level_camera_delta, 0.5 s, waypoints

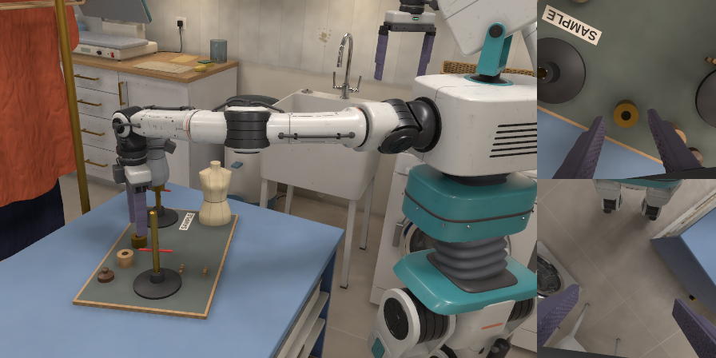R 382 265 1291, 0 100 0, -95 0 -33, 128. L -283 591 967, 0 100 0, 48 0 -88, 58. Base. Camera 662, 2 42 90, 100 -6 0

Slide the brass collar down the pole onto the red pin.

R500500500 L500543501500500500500 B500500500
